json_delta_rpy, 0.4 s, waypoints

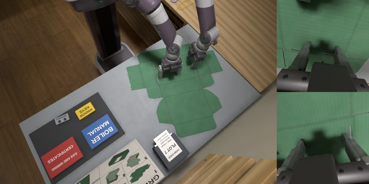R 574 47 840, 18 -1 -98, -37 -93 -6, 94. L 583 205 844, -2 0 -100, -93 38 2, 60. Base. Camera 777 -339 1607, -26 22 -94, 58 81 3

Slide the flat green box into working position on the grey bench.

{"right": {"position": {"x": -1.4, "y": -0.3, "z": -6.8}, "rotation": {"roll": 0.1, "pitch": -0.2, "yaw": 0.1}}, "left": {"position": {"x": -0.3, "y": -0.3, "z": -11.4}, "rotation": {"roll": -0.1, "pitch": -0.6, "yaw": 0.2}}, "base": {"forward": 0.0, "left": 0.4, "turn_left": 0.0}}
